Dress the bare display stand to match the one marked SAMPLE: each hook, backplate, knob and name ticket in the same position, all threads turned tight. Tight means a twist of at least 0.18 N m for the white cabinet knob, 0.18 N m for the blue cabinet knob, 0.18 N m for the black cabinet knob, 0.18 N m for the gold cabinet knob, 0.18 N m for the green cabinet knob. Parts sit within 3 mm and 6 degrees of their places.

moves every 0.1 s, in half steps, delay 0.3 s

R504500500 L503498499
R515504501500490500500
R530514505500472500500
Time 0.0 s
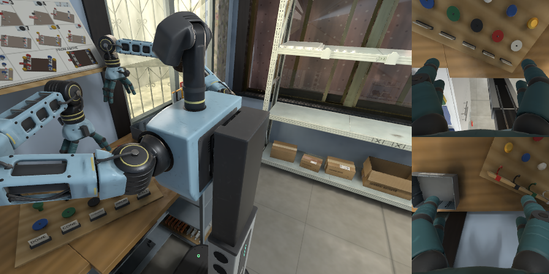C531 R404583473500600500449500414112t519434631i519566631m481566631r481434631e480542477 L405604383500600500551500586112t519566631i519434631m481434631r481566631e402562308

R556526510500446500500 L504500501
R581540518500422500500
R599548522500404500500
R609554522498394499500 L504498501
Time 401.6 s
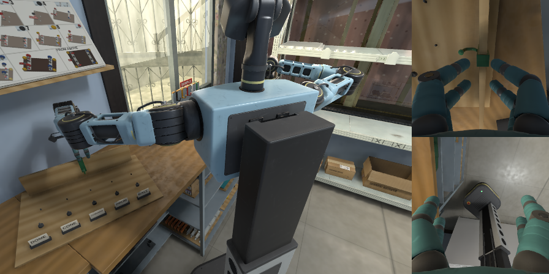C531 R575603479500600500594500466112t519434631i519566631m481566631r481434631e645558447 L363640433500600500442501582028t519522631i519478631m481477631r481523631e413574375

hold
hold
hold
hold
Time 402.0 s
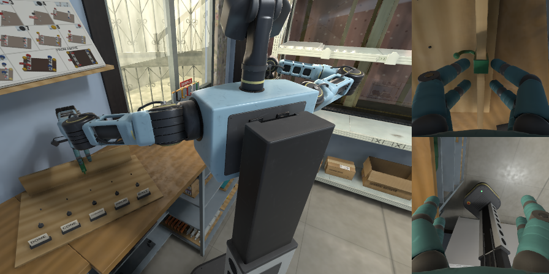C531 R575603478500600500594500466112t519434631i519566631m481566631r481434631e645558447 L363645434500600500442500582028t519522631i519478631m481477631r481523631e414576377

hold
L503496499
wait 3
Lt500495500i500507500
Li500506500
Li500506500
Li500507500
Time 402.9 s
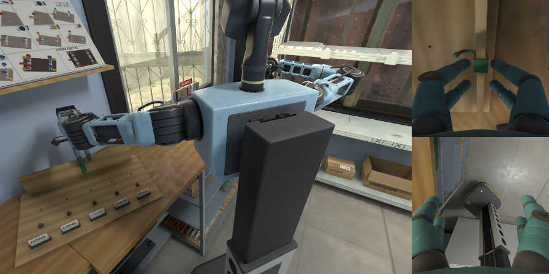C531 R575603478500600500594500466112t519434631i519566631m481566631r481434631e645558447 L363644434500600500442500582028t519522631i519478631m481477631r481523631e414576377

Li500507499
Lt499498501i500507500
Li500507499
Lt499496501i500507499
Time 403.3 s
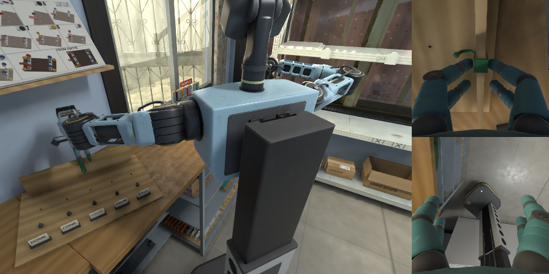C531 R575603478500600500594500466112t519434631i519566631m481566631r481434631e645558447 L363644434500600500442500582018t519518631i519484632m481477631r481523631e414576377

Lt500495499
Lt500494498
Lt501494496
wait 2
L503480499
L503460499
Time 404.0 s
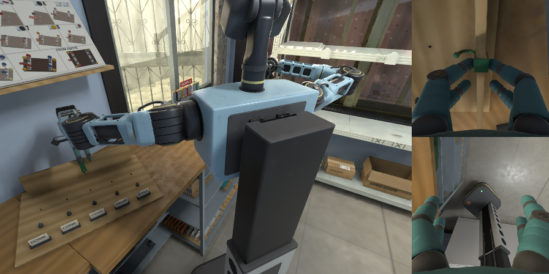C531 R575603479500600500594500466112t519434631i519566631m481566631r481434631e645558447 L363644434500600500442500582015t519517631i519485633m481477631r481523631e414576377

L501442498
L504434495
L516436480
L534440468500498500500
L571450476501488498500
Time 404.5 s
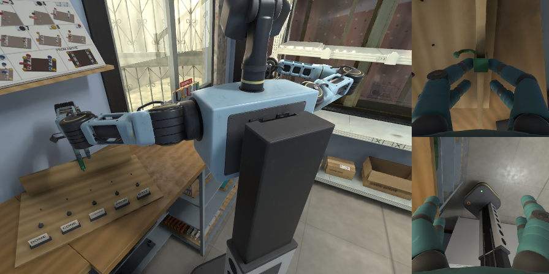C531 R575603479500600500594500466112t519434631i519566631m481566631r481434631e645558447 L363639434500600500442500582015t519516630i519485633m481477631r481523631e413574376

L607460500501478498500
L631470528499470497500
L637474550499466497500
L638476558499464497500
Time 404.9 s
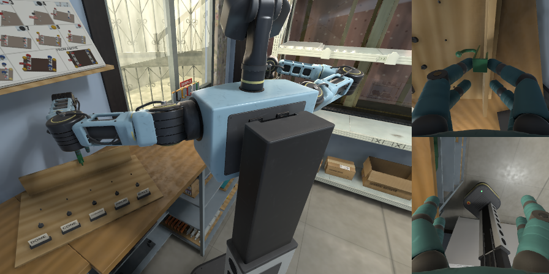C531 R575603479500600500594500466112t519434631i519566631m481566631r481434631e645558447 L369628430499600500440499580015t519516630i519485633m481477631r481523631e411570366

L638478560499464497500
L638478560499464497500
L636476560501464496500
L631476556501466496500e509504561
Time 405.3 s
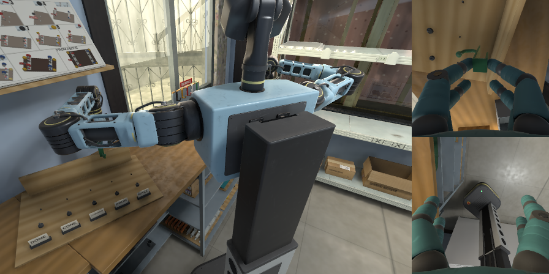C531 R575603479500600500594500466112t519434631i519566631m481566631r481434631e645558447 L392623438499600500426499567015t519516630i519484633m481477631r481523631e411570363

L620480550501470498500e512504564
L596484540501476498500e512500558
L572488529501482498500
L539492515501488498500
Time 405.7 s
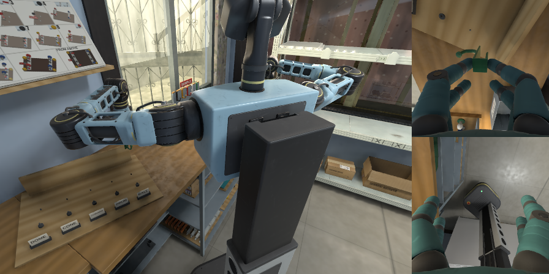C531 R575603478500600500594500466112t519434631i519566631m481566631r481434631e645558447 L416619449500600500413499549015t519516630i519484633m481477631r481523631e412571372

L518496504
hold
hold
hold
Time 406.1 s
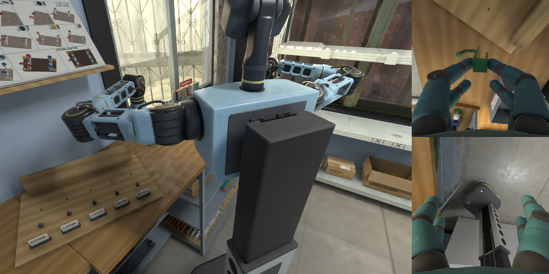C531 R576603479500600500594500466112t519434631i519566631m481566631r481434631e645558447 L430617455500600500407500537015t519516630i519484633m481477631r481523631e414571380

hold
hold
hold
L499500497
hold
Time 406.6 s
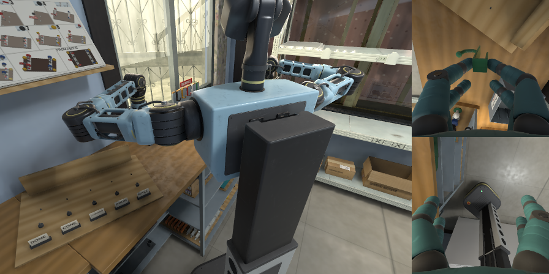C531 R576603479500600500594500466112t519434631i519566631m481566631r481434631e645558447 L430617455500600500407500536015t519516630i519484633m481477631r481523631e414571381

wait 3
B503497499
B507491496
B512484494
B517478492
L509498505 B522472489
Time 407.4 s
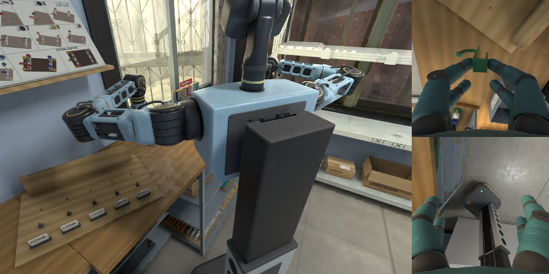C531 R576603479500600500594500466112t519434631i519566631m481566631r481434631e645558447 L430617456500600501407500537015t519516630i519484633m481477631r481523631e414571381

B526466486
B529461485
B533457483
B536453482
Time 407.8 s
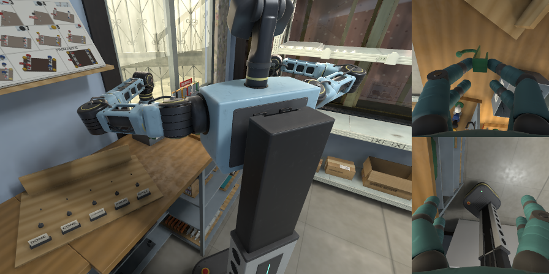C531 R584603488500600500593500463112t519434631i519566631m481566631r481434631e653558455 L438617468500600501408500539015t519516630i519484633m481477631r481523631e420572395

B538449480
B540447479
B542445478
B542444478
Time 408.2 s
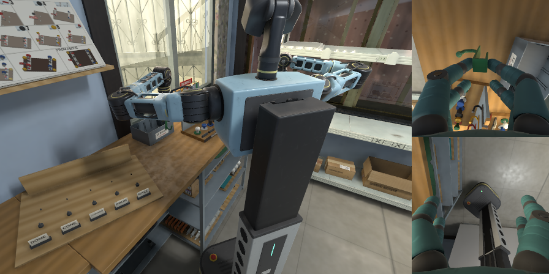C531 R601603506500600500591500459112t519434631i519566631m481566631r481434631e668558469 L455617494500600501410500544015t519516630i519484633m481477631r481523631e433571421

B542443478
B542444479
B541445479
B540447479
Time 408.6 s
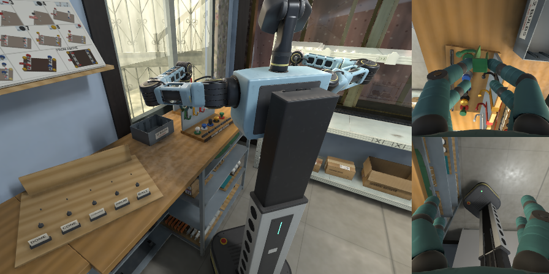C531 R626603528500600500588500453112t519434631i519566631m481566631r481434631e690558486 L479617525500600500413500549015t519516630i519484633m481477631r481523631e452571453

B538450480
B535454482
B532458484
B528463486
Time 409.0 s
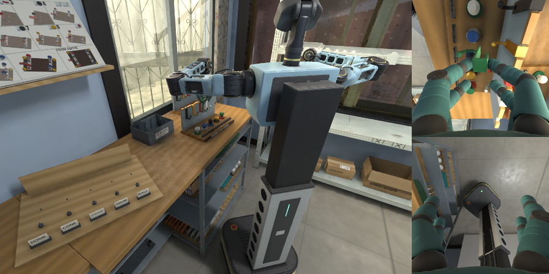C531 R652603547500600500585500447112t519434631i519566631m481566631r481434631e713558502 L505617555500600500416500555015t519516630i519484633m481477631r481523631e473571485

B524468488
B520474490
B516480492
B511486494
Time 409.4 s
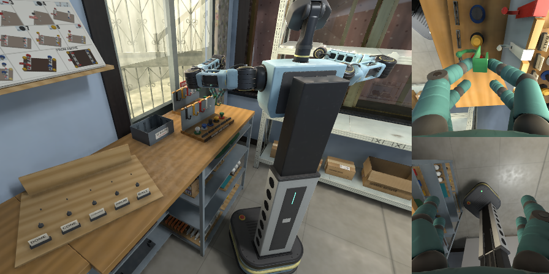C531 R672604562499600500582500443112t519434631i519566631m481566631r481434631e731558513 L526617577500600500419500559015t519516630i519484633m481477631r481523631e491571508

B506493497
hold
hold
hold
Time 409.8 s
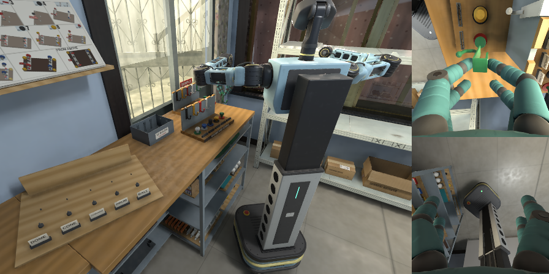C531 R683604569500600500581500441112t519434631i519566631m481566631r481434631e740558519 L537617587500600500421500561015t519516630i519484633m481477631r481523631e500571519

hold
hold
L490500509
L474500518
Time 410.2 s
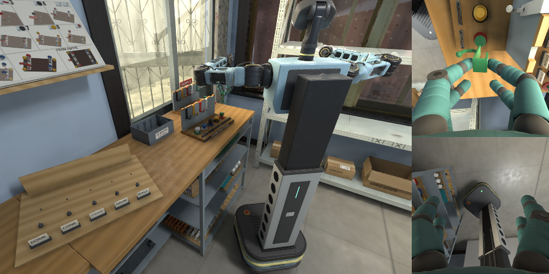C531 R683603568500600500581500441112t519434631i519566631m481566631r481434631e741558519 L537617587500600500421500561015t519516630i519484633m481477631r481523631e500571520

L452500531
L440500541
L430502549
L432502549
